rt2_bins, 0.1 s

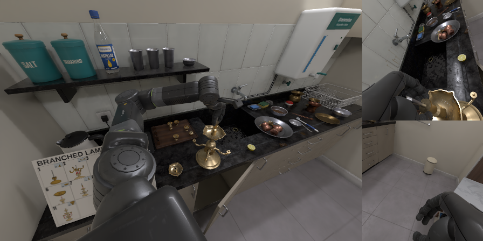R 95 -732 221, 9 32 -94, 96 -27 0, 19, tips 15 30 124, 23 64 125, 7 64 125, -10 40 66, -22 39 59. L 427 366 301, 0 0 -100, -95 -31 0, 19, tips 15 -29 124, 24 -64 126, 6 -63 125, -10 -40 66, -21 -39 59. Base. Head 57 38. Camera 35 71 666, 43 66 -62, 84 -54 0

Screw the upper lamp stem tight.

0 128 128 128 128 128 128 204 128 128 128 128 128 128 128 128 128 128 128 128 128 128 128 128 128 128 128 128 96 251 129 123 126 128 130 127 128 130 127 128 128 128 128 128 128 128 128 128 128 128
